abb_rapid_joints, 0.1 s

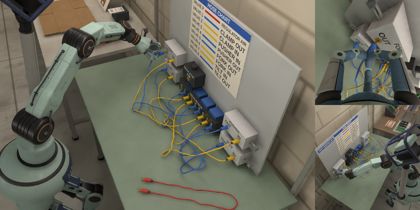R joints -61 43 67 117 -49 -33, 469 569 150, 72 11 -69, 47 -80 37, 1, tips 0 -9 133, 6 3 130, -7 7 135. Torso joints 221. Base. Camera 447 -811 1105, 1 72 -70, 100 -2 0
MoveAbsJ [-61.0,43.0,67.4,117.0,-49.1,-33.2], vmax, fine, tool0;
g_MoveTo 1.1;
Set_thumb [0.0,-9.3,133.4];
Set_index [6.0,3.0,130.3];
Set_middle [-6.9,6.8,134.6];
Set_torso [220.9];
Set_base [0.0,0.0,0.0];

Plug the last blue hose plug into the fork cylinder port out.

MoveAbsJ [-60.6,43.1,67.7,116.7,-48.5,-32.9], vmax, fine, tool0;
g_MoveTo 0.0;
Set_thumb [0.0,-2.8,128.9];
Set_index [2.9,1.9,129.2];
Set_middle [0.1,-0.2,128.5];
Set_base [-0.1,0.0,0.0];
